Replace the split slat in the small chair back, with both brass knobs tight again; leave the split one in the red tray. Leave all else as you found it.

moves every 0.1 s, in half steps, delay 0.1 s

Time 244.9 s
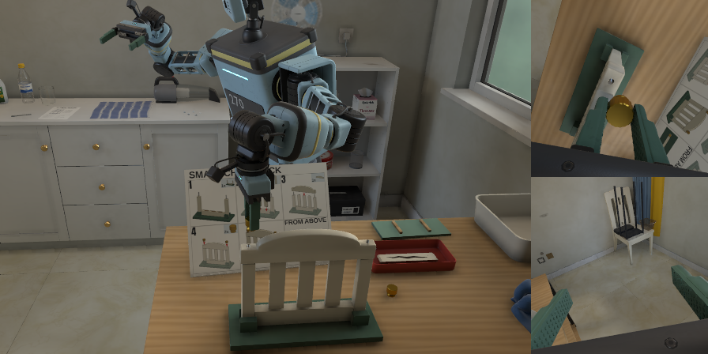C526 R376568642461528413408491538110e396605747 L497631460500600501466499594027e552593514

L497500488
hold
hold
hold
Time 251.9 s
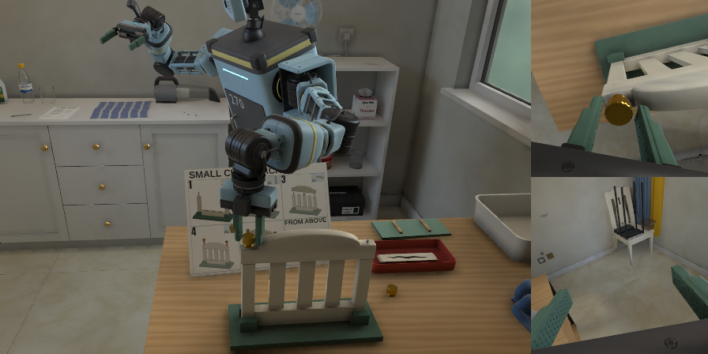C526 R376568642461528413408491538110e396605747 L496639457500600500597500477037e548595513

L500502500500384500500
L500500500498384500500
L500500500498384500500
L502500500498384500500
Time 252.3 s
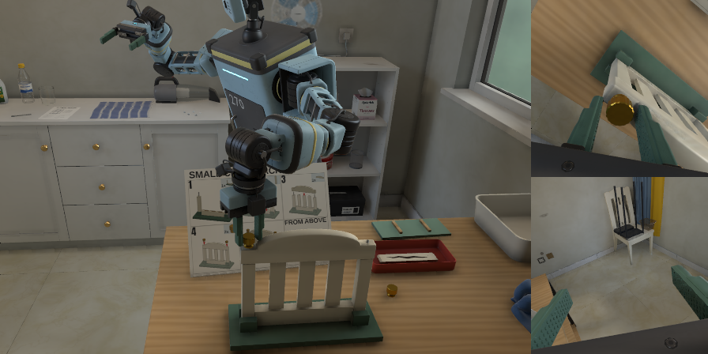C526 R376568642461528413408491538110e396605747 L496639457500600500580500560037e548595513

L500500500498384500500
L500502500500384500500e500496500
L500502500500384500500
L500498500498404498500
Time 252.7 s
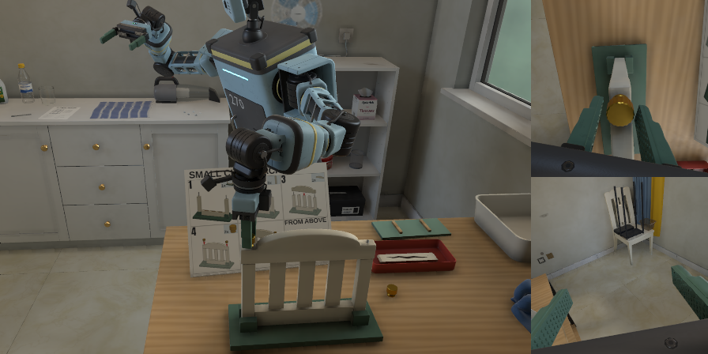C526 R376568642461528413408491538110e396605747 L496639457500600500506500600037e548595513

L500500500500436498500
L500500500500464500479
hold
hold
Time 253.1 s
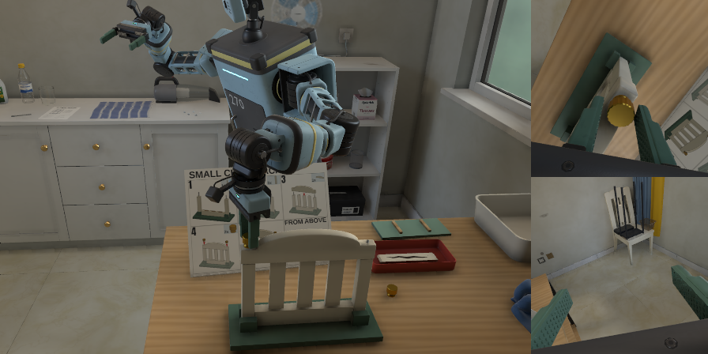C526 R376568642461528413408491538110e396605747 L496639457500600500454500589029e548595513

hold
L502500498500528500500
L502500498500574500500
L502500498500606500500
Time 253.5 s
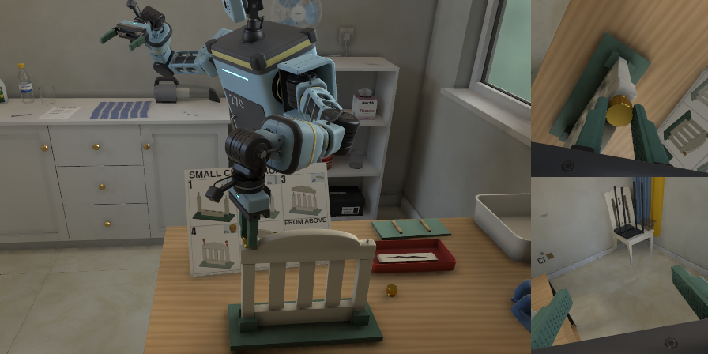C526 R376568642461528413408491538110e396605747 L496639457500600500460500592027e548595513

L502500500502620500500
L502500500502622502500e502492500
L502500500502622502500
L502500500502620500500
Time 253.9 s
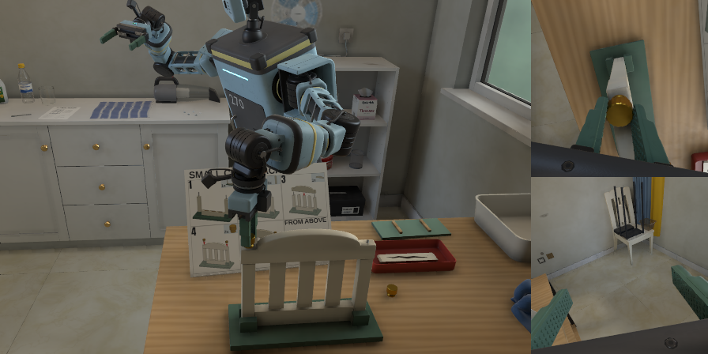C526 R376568642461528413408491538110e396605747 L496639457500600499542501591027e549595513

L502500500502620500500
L502500500504618499500
L502500500503614497500
L502500500502614498500e498492498
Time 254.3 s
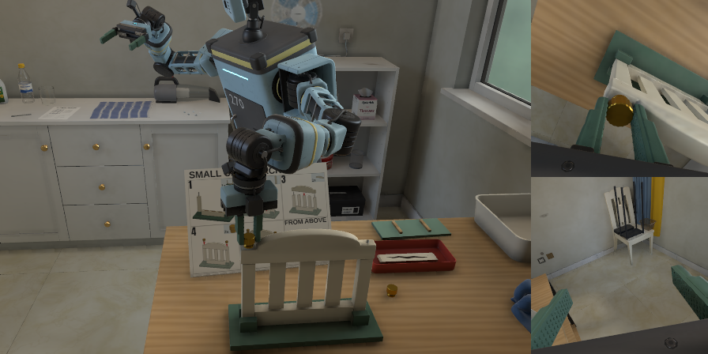C526 R376568642461528413408491538110e396605747 L496639457499600499597501525027e549595513

L502500500502614498500
L502500500502612498500
L502500500502612498500
L502500500502614498500
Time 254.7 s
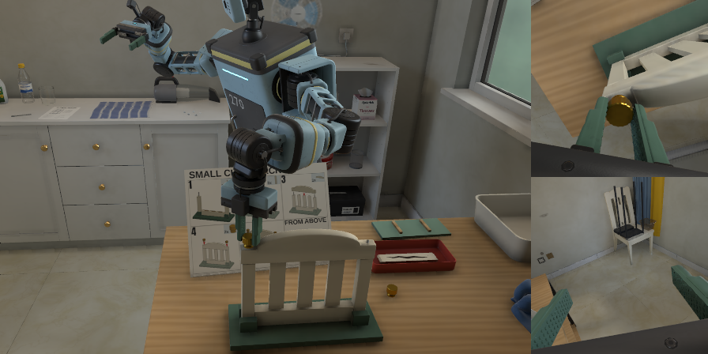C526 R376568642461528413408491538110e396605747 L496639457499600500582501443027e549594513

L502500500502614498500
L502500500502614500500
L502502500502612500500e498492498
L502502500502612500500
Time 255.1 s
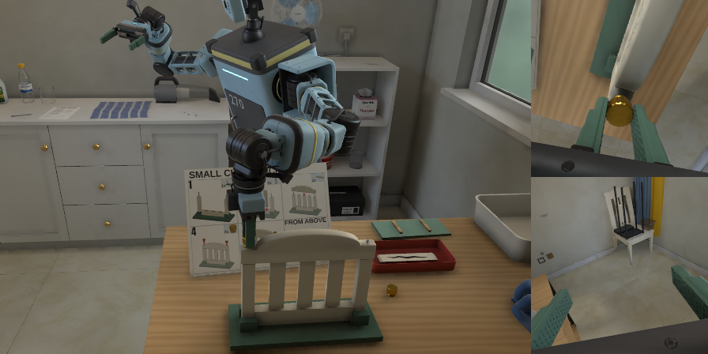C526 R376568642461528413408491538110e396605747 L496639457499600500511500401027e549595513

L502502500502616500500
L502502500502618498500
L502502500502618498500
L502502500502620498500
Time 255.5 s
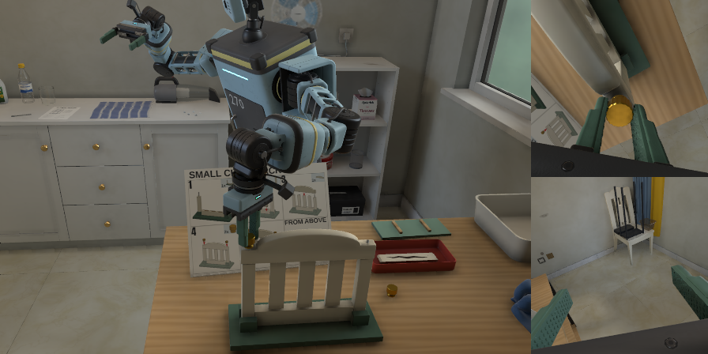C526 R376568642461528413408491538110e396605747 L496639457499600499432499427027e549594513

L502502500503620497500
L502502500503618497500e496496501
L502502500502618498500
L502502500502610498500
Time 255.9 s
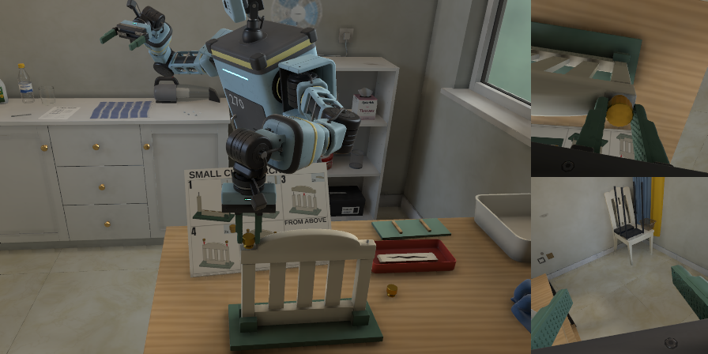C526 R376568642461528413408491538110e396605747 L496639457499600500400499507027e549594513

L502502500502570498500
hold
L502502500502504498500
hold
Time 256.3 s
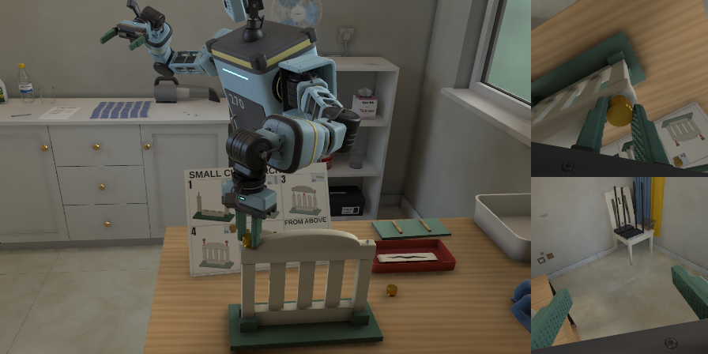C526 R376568642461528413408491538110e396605747 L496639457499600500417500557027e549594513

hold
L502502500500500498510
hold
hold
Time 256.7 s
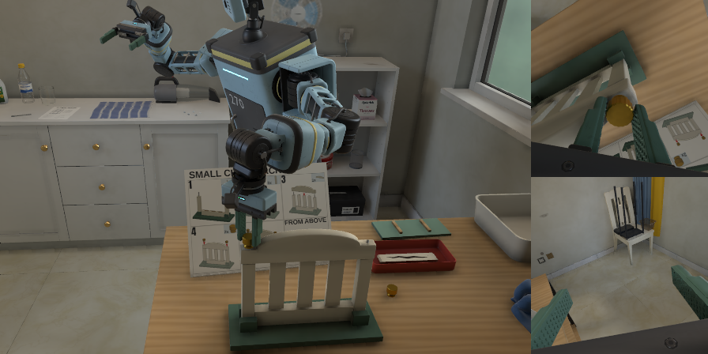C526 R376568642461528413408491538110e396605747 L496640457500600500418500557036e549594513

hold
L500500500500492500500
L500500500500452500500
L500500500500408500500
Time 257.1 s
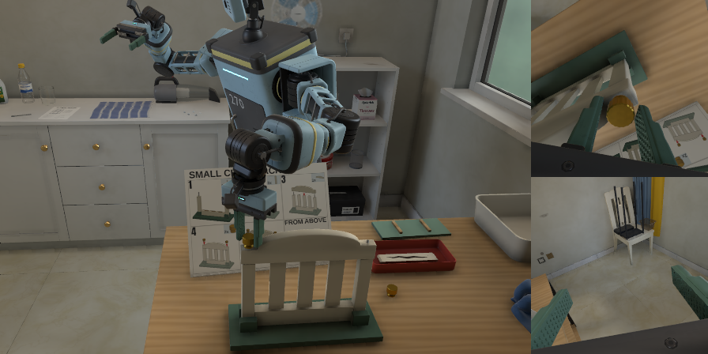C526 R376568642461528413408491538110e396605747 L496640457500600500417501555037e549594513

L500500500500388500500e500496500
L500502500498384500500
L500502500498384500500
L500500500498382500500
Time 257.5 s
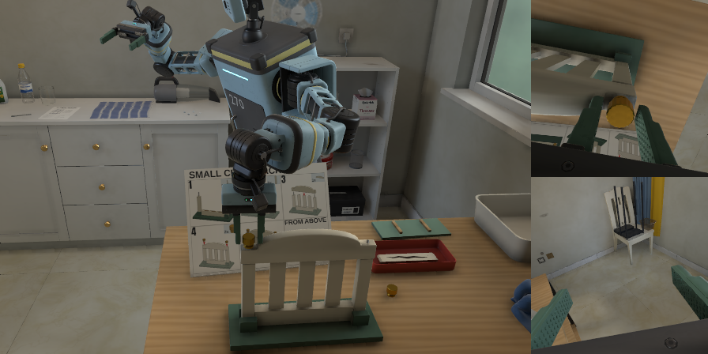C526 R376568642461528413408491538110e395605747 L496639457500600500402500482037e549594513

L500502500500382500500
L500500500500384500500
L500500500498384500500e502494500
L500500500498384498500
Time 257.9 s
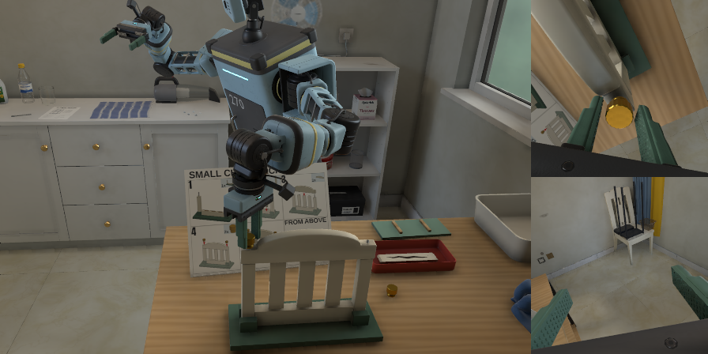C526 R376568642461528413408491538110e395605747 L496639457500600500451500413037e548595513

L500498500500384500500
L498500500500384500500
L500500500498386500500
L500500500498384500500
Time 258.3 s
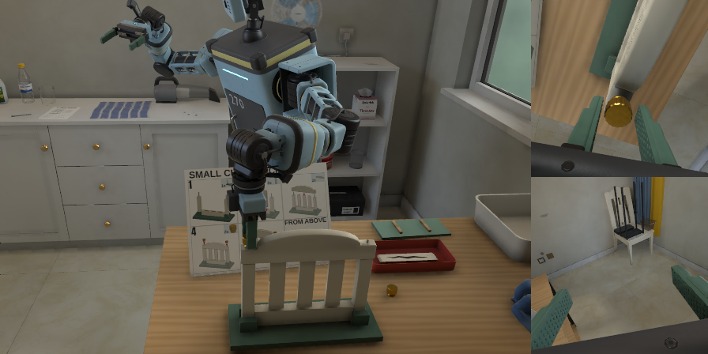C526 R376568642461528413408491538110e396605747 L496639457500600500535500406037e548594513

L502500500500384500500e500496500
L500500500500382500500
L500500500498382498500
L500500500500384498500
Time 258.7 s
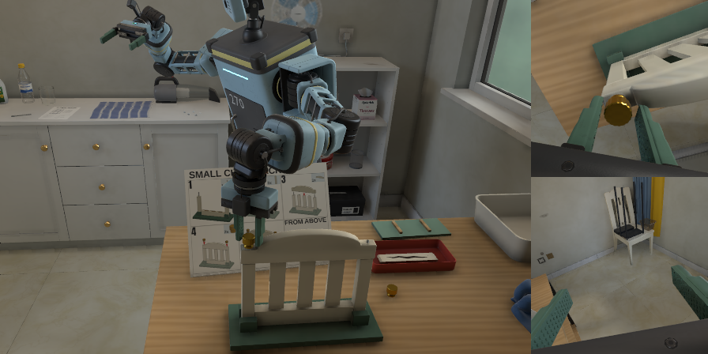C526 R376568642461528413408491538110e396605747 L496639457499600500594501466037e549594513

L500500500498386500500
L500500500498384500500
L500500500498384500500e502496500
L500500500498384500500
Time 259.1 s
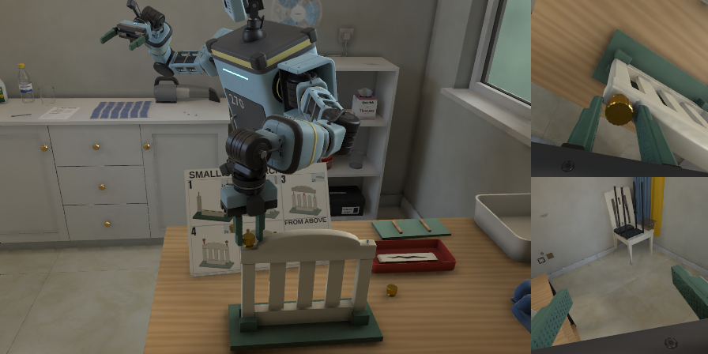C526 R376568642461528413408491538110e396605747 L496639457500600500586500550037e548595513

L500500500498384500500
L500500500500384500500
L500500500500384500500
L500500500498390500500
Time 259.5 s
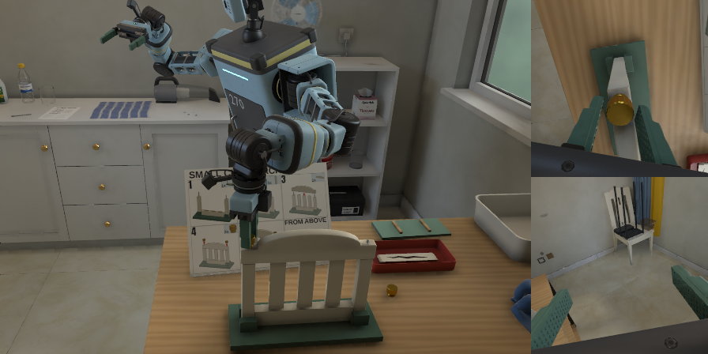C526 R376568642461528413408491538110e396605747 L496639457500600500517500599037e548595513

L500500500498416500500e502496500
L500500500500450500479
L500498500500478500500
hold
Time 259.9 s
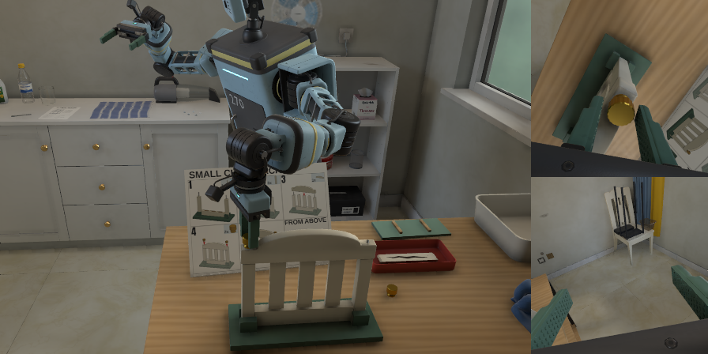C526 R376568642461528413408491538110e396605747 L496639457500600500456500590034e548595513

hold
L502500498500508498500
L502500498500550500500
L502502498500594500500
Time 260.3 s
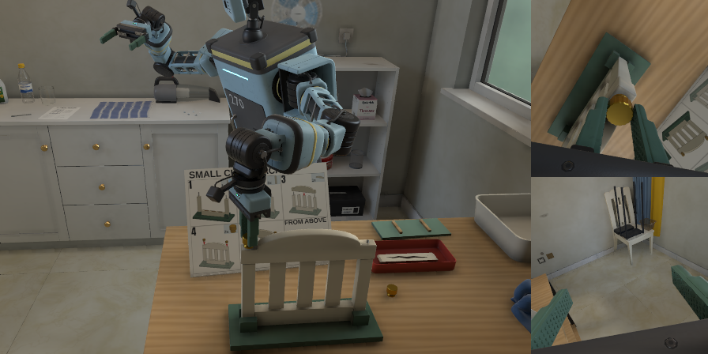C526 R376568642461528413408491538110e396605747 L496639457500600500455500590027e548595513

L502502498500614500500
L500502498502620500500
L500502500502620500500e502496502
L500502500502620500500
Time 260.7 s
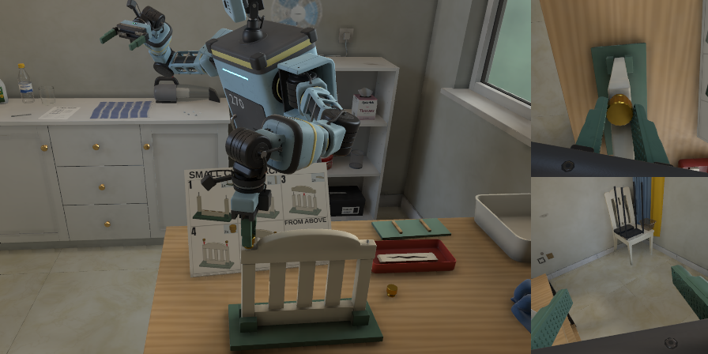C526 R376568642461528413408491538110e396605747 L496639457500600500531500595027e548595513

L502502500502620500500
L502502500504618499500
L502502500504616499500
L502502500504616499500e498494500
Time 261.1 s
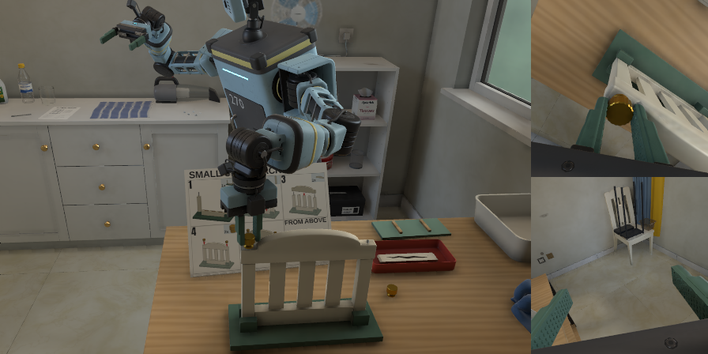C526 R376568642461528413408491538110e396605747 L496639457499600499594501535027e549595513

L502502500502614498500
L502502500502614498500
L502502500502614498500
L502502500502614498500
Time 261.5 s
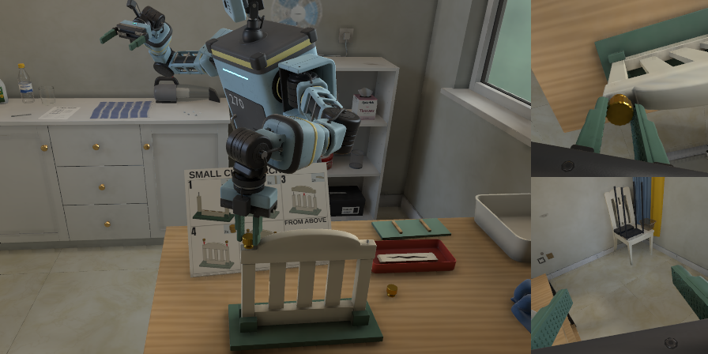C526 R376568642461528413408491538110e396605747 L496639457499600500588501452027e549594513

L502502500502612498500
L504502499502612498500e500494500
L504502499502612500500
L504502499502614500500
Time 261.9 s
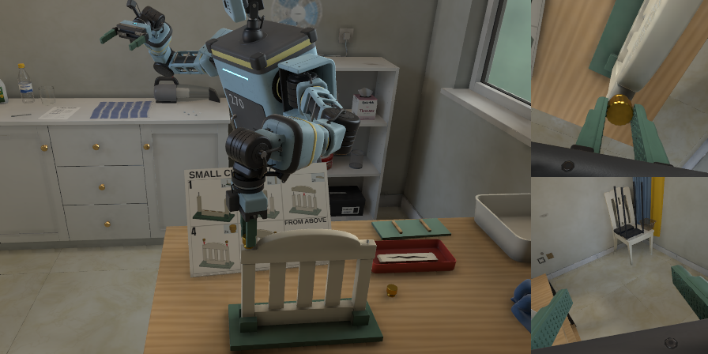C526 R376568642461528413408491538110e396605747 L496639457499600500523500403027e549594513

L504502499502614500500
L504502499502616500500
L504502499502618498500
L504502499503618497500e496494499
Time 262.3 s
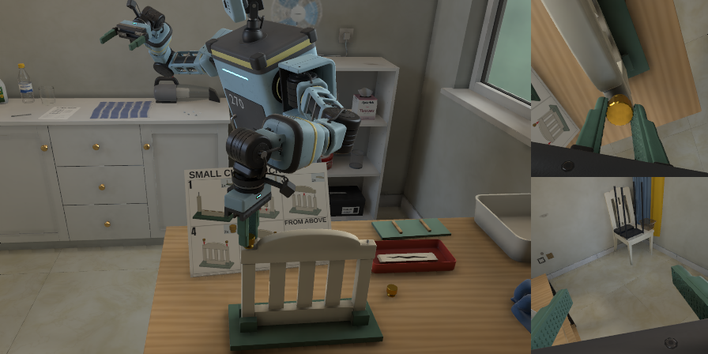C526 R376568642461528413408491538110e396605747 L496639457499600499440499420027e549594513

L503502497503618497500
L503502497502620498500
L503502497502620498500
L503502497502620498500
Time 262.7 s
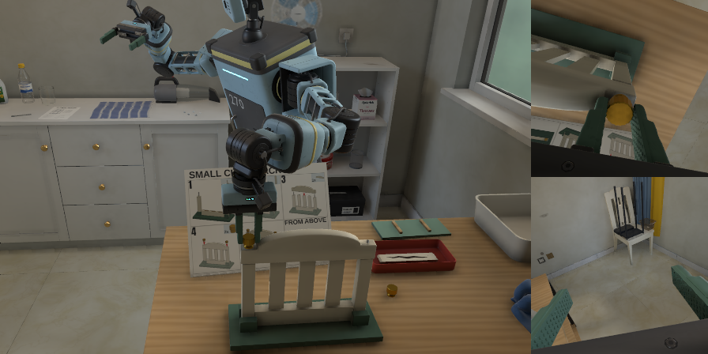C526 R376568642461528413408491538110e396605747 L496639457499600500400499496027e549594513

L502502498502592500500
L502502498500544500500
hold
hold
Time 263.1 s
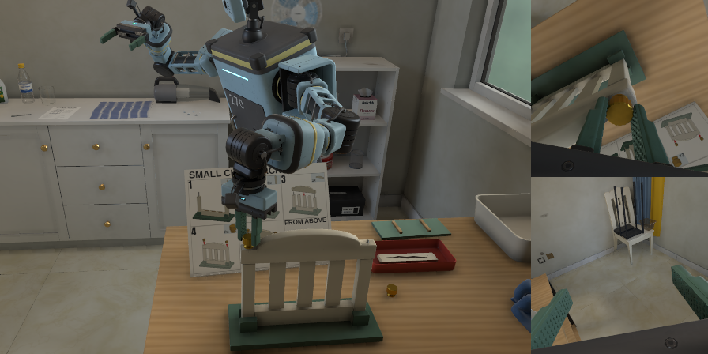C526 R376568642461528413408491538110e396605747 L496639457500600500417500556027e549594513

L502502498500500498510
hold
hold
hold
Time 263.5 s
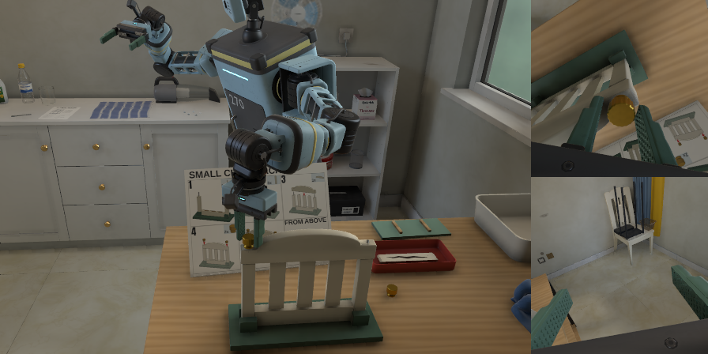C526 R376568642461528413408491538110e396605747 L496640457501600500418501557037e548594513

L498500500500492502500
L500500500500452500500e500492500
L500500500498408500500
L500500500498386500500
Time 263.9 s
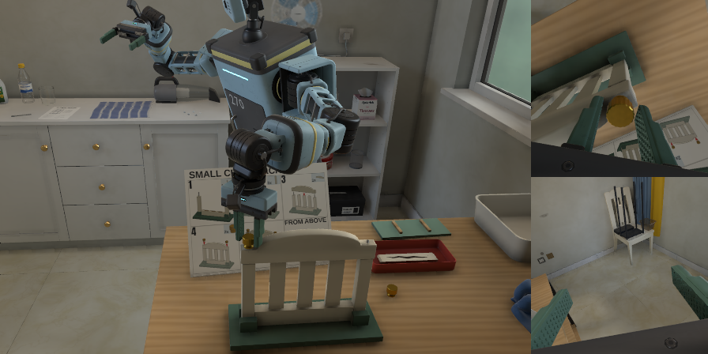C526 R376568642461528413408491538110e396605747 L496639457500600500410500544037e548594513

L500502500500384500500
L500502500500384500500
L500500502500382498500
L500502502498384498500
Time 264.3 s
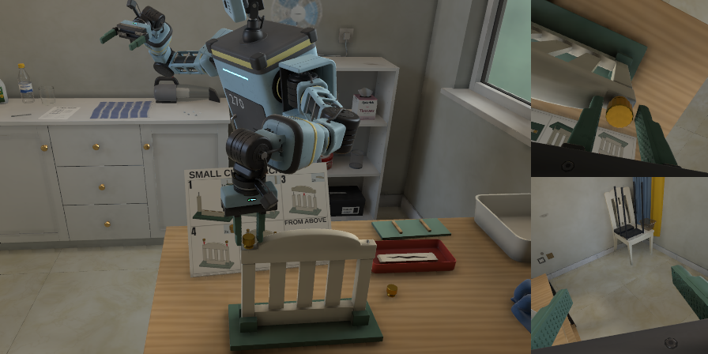C526 R376568642461528413408491538110e396605747 L496639456500600500408500461037e548594513

L498502500498384500500e502496500
L500500500498382500500
L500498500498384500500
L500500500500384500500
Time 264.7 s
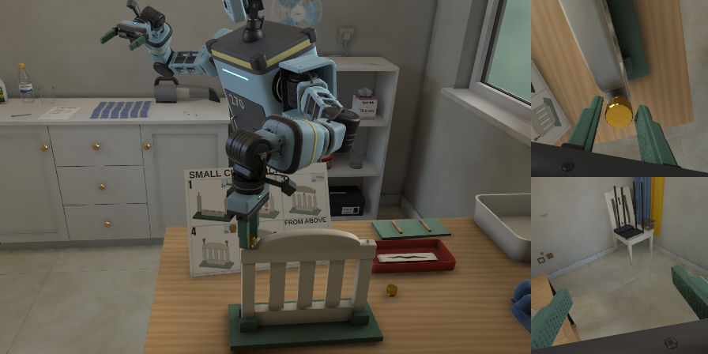C526 R376568642461528413408491538110e396605747 L496639457500600500471500404037e549594513

L500500500500384500500
L500500500498386500500
L500500500498384500500e502496500
L502500500500382500500
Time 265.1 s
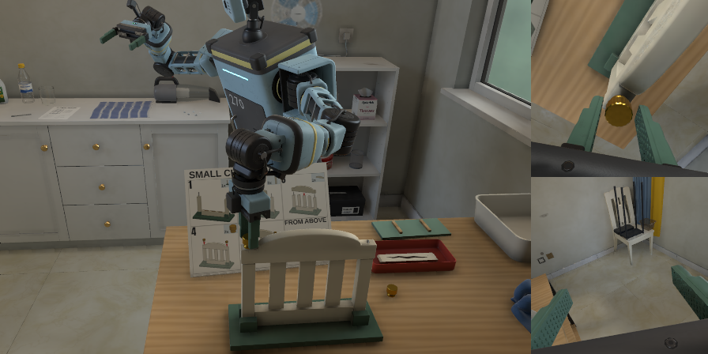C526 R376568642461528413408491538110e396605747 L496639457500600500554500416037e549595513

L500500500500384500500
L500502500500386498500
L500502500498386498500
L500502500498384500500
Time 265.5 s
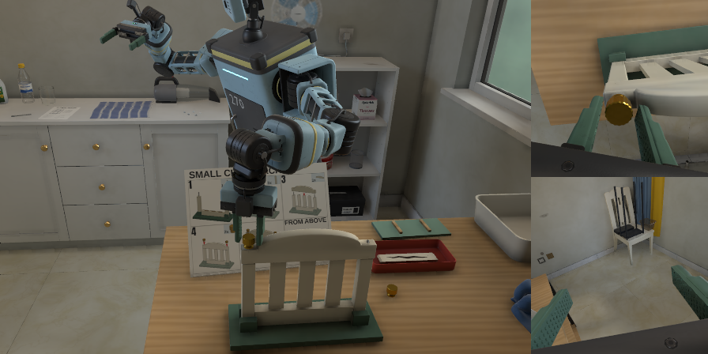C526 R376568642461528413408491538110e396605747 L496639457500600500599500488037e548595513

L500500500498384500500e502498502
L500500502500384500500
L500502502498382500500
L500500500498384500500
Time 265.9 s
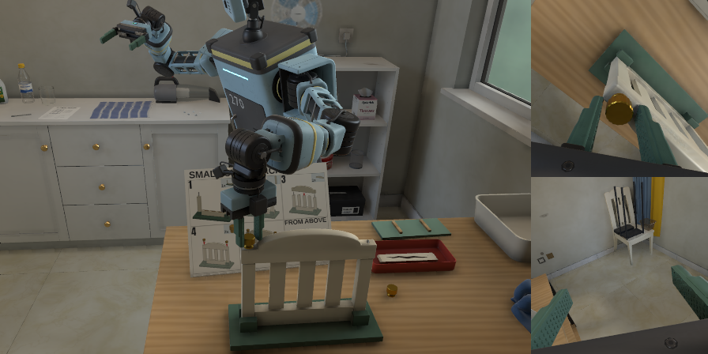C526 R376568642461528413408491538110e396605747 L496639457500600500573500568037e548595513

L500500498498384500500e500496500
L500500500498384500500
L500498500498390500500
L500500500500418500500
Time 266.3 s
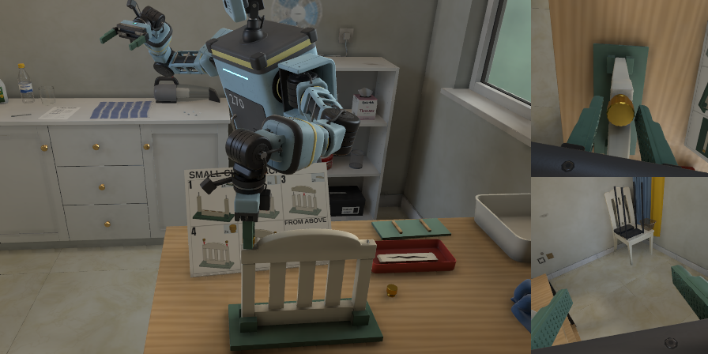C526 R376568642461528413408491538110e396605747 L496639457500600500495500600037e549595513

L500500500500450500479
L500500500500478500500
hold
hold
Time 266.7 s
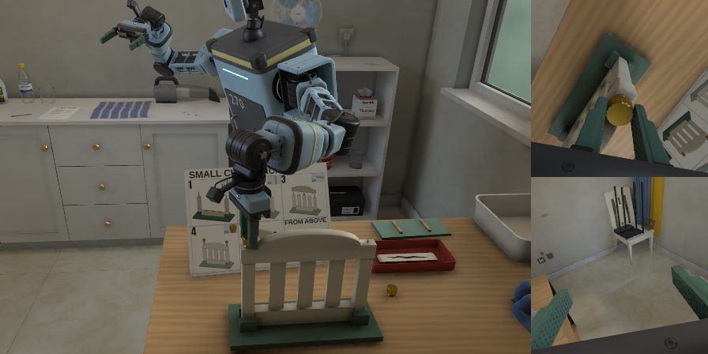C526 R376568642461528413408491538110e396605747 L496639457500600500454500589027e548595513

L500500498500508500500
L500500498500550500500
L500500498500594500500
L500500498500614500500
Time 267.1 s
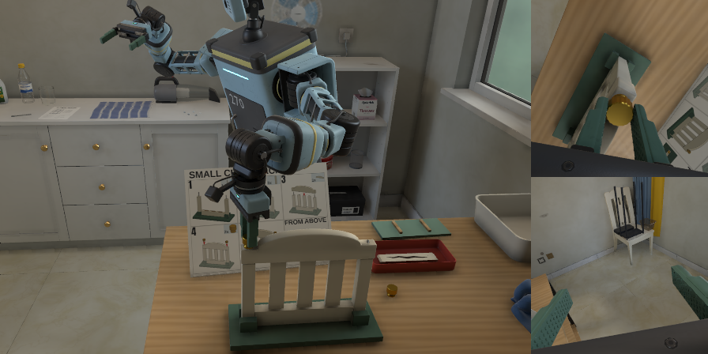C526 R376568642461528413408491538110e396605747 L496640457500600500467500595027e548596513

L500500498502620500500e500492500
L500500500502620500500
L500500500502620500500
L500500500504620499500
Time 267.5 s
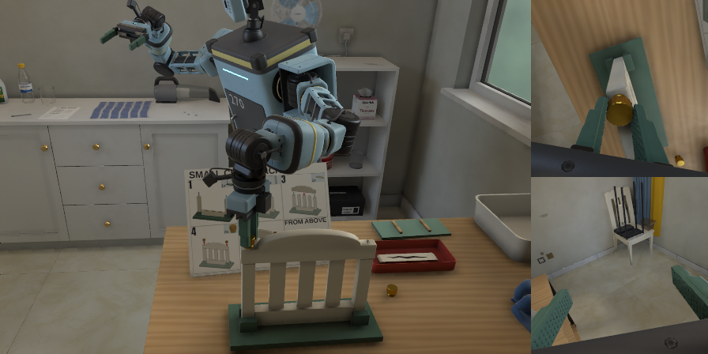C526 R376568642461528413408491538110e396605747 L496640457500600499551501586027e549595513

L500500500504620499500
L500500500504616499500
L502500500504614499500
L502500502502614500500e500492498
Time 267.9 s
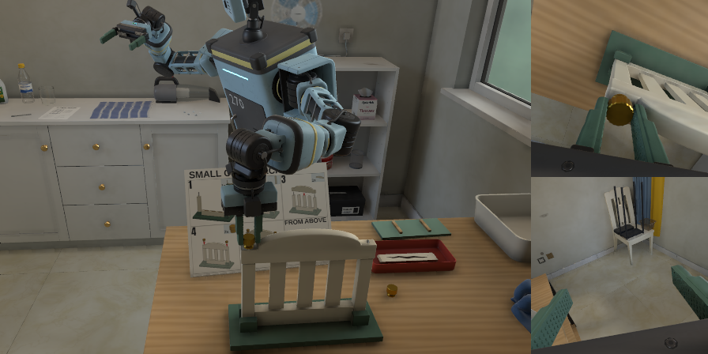C526 R376568642461528413408491538110e396605747 L496640457499600499599501514027e549595513

L502500502502614498500
L502500502502612498500
L502500500502612500500
L502500500502614498500
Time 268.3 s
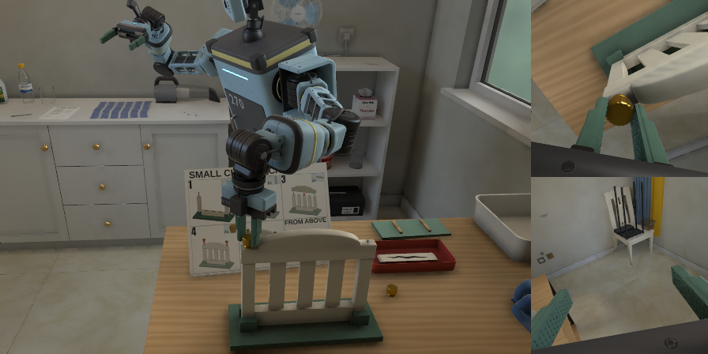C526 R376568642461528413408491538110e396605747 L496640457499600500576500435027e549594513

L504500499502614498500
L504500499502612500500e500494500
L504500499502614500500
L504500499502614500500
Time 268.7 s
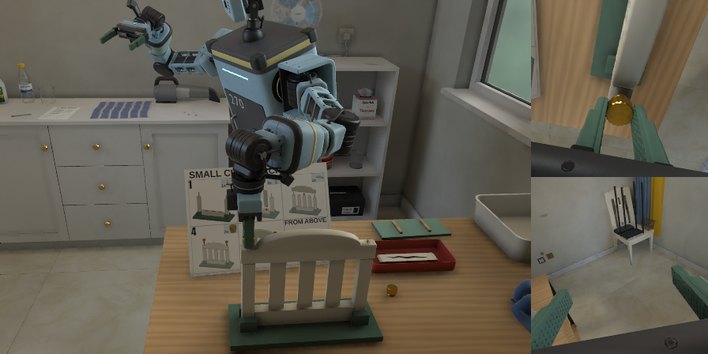C526 R376568642461528413408491538110e396605747 L496640457499600500501500400027e549594513

L504500499502616500500
L504500499502618498500
L503500497502618498500
L503502497502618498500e495492497
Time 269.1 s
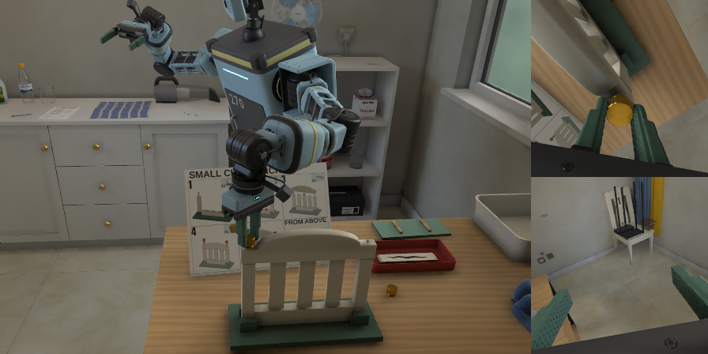C526 R376568642461528413408491538110e396605747 L496640457499600499424499435027e549594513

L503502497502618498500
L503502497502620498500
L503502497502618498500
L502502498502592498500
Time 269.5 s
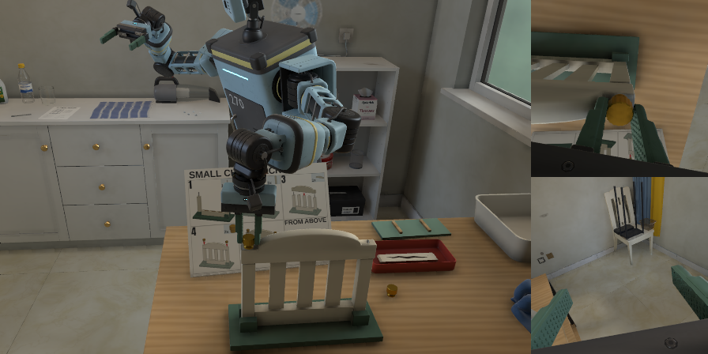C526 R376568642461528413408491538110e396605747 L496640457499600500402499518027e549594513

L502502498502546498500
hold
hold
L502502498500500498510
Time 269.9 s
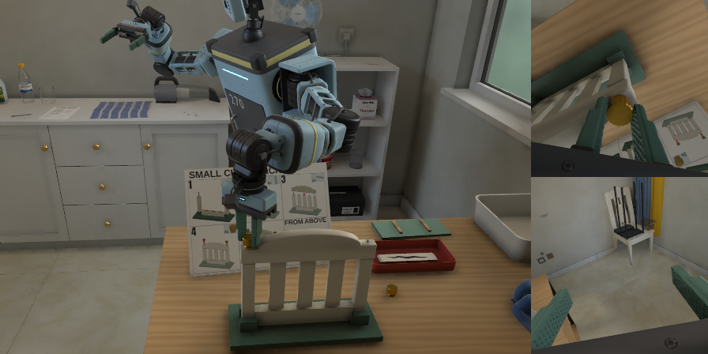C526 R376568642461528413408491538110e396605747 L496640457500600500418499557027e549594513

hold
hold
hold
L500500500500490500500
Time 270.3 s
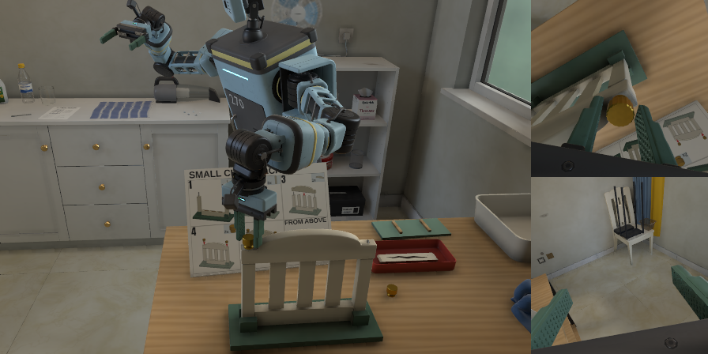C526 R376568642461528413408491538110e396605747 L496640457500600500418500557036e549594513

L500500500500450500500
L502500500498406500500
L500502502498386500500e502494498
L500504502500384500500
